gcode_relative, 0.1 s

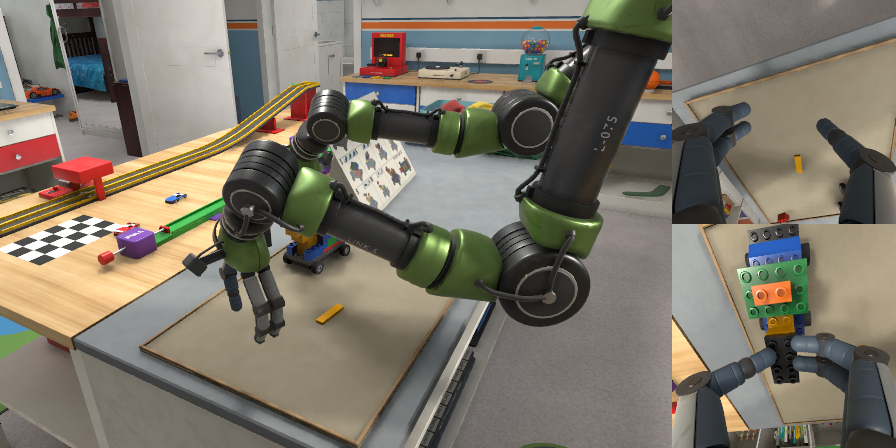R 639 164 124, 5 0 -100, -100 -6 -5, 15, tips 0 -16 129, 12 15 130, -12 16 130. L 453 450 120, 0 0 -100, 99 -17 0, 73, tips 0 45 145, 12 -44 147, -12 -44 147. Base. Camera -46 802 533, 62 -67 -41, -74 -67 -3

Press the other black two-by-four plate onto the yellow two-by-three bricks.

T1 G91 G1 X-0.7 Y-0.2 Z-1.7 A0.0 B0.0 C0.0 S0.1
T2 G91 G1 X0.0 Y0.0 Z0.0 A0.0 B0.0 C0.0 S72.3
